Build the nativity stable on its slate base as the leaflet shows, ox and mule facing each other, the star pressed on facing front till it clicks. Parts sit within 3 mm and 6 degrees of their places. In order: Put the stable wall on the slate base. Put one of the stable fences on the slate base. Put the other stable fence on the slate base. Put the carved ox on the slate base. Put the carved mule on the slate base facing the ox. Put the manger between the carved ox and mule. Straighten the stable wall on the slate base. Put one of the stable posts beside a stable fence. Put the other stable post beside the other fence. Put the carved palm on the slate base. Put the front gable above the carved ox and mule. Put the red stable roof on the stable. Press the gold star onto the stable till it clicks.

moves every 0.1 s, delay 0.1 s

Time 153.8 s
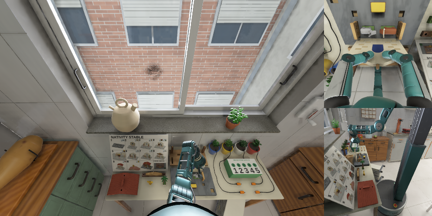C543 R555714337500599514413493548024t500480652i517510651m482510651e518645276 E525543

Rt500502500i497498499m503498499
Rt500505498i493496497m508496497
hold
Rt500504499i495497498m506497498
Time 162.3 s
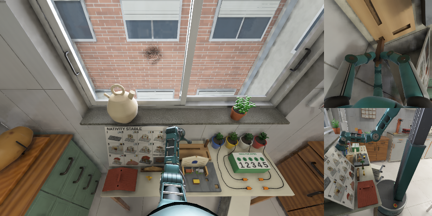C543 R522698375483595525413498451015t500484652i513508652m486508652e511640286 E525543

hold
hold
hold
R507497491502503498500
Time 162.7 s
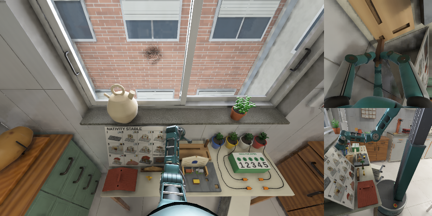C543 R522696375483595525413498451015t500484652i513508652m486508652e511640286 E525543

R514493479504506496500
R516490464506509493500
R513487454507510491500
R503487447506508491500
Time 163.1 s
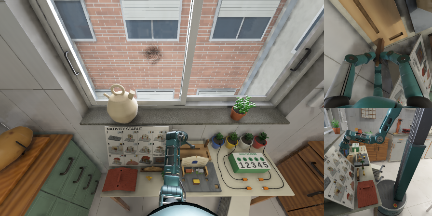C543 R527693365493594533409508459015t500484652i513508651m486508652e510646276 E525543

R494488445504505493500
R488492445501502496500
R488497445498500498500
R494502445496498501500
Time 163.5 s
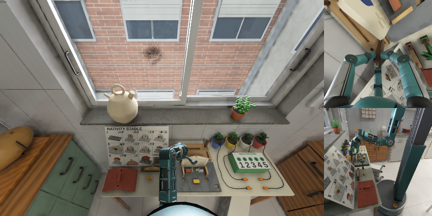C543 R526688342504593538408518466015t500484652i513508651m486508652e507652253 E525543

R501507445495496504500
R511511452493493506500
R518513462493492507500
R522512477494492507500
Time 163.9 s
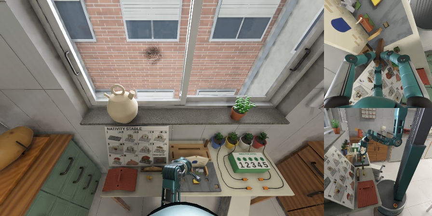C543 R527692321496595530410509458015t500484652i513508651m486508652e506653233 E525543

R521510489496493505500
R517507497498495502500
R512505498499497501500
R507502499499498501500
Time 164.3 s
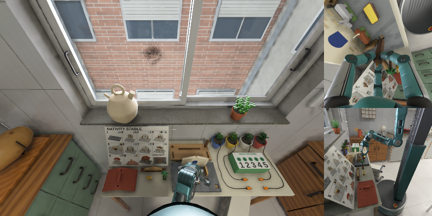C543 R535696315487596525413501450015t500484652i513508651m486508652e503653232 E525543

R503501499
R501501500
hold
hold
